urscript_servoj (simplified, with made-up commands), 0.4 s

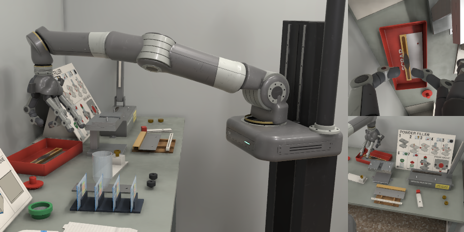R joints -4 70 -72 51 28 109 145, 736 -259 118, 0 0 -100, -72 69 0, 25, tips 0 -26 158, 30 123 158, 0 22 160, -30 123 158. Torso joints 691. Base. Camera 819 1273 493, -32 -92 -22, -94 33 2
servoj([-0.0681, 1.2173, -1.2600, 0.8954, 0.4946, 1.9049, 2.5262])
rq_move(214)
set_thumb([0.000, -0.026, 0.158])
set_index([0.030, 0.123, 0.158])
set_middle([0.000, 0.022, 0.160])
set_ring([-0.030, 0.123, 0.158])
set_torso([0.691])
set_base([0.000, 0.000, 0.0000])

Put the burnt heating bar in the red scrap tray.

servoj([0.0181, 1.1115, -1.2689, 0.9481, 0.3723, 1.9928, 2.3711])
set_thumb([0.000, -0.025, 0.158])
set_index([0.030, 0.125, 0.157])
set_middle([0.000, 0.023, 0.160])
set_ring([-0.030, 0.125, 0.157])
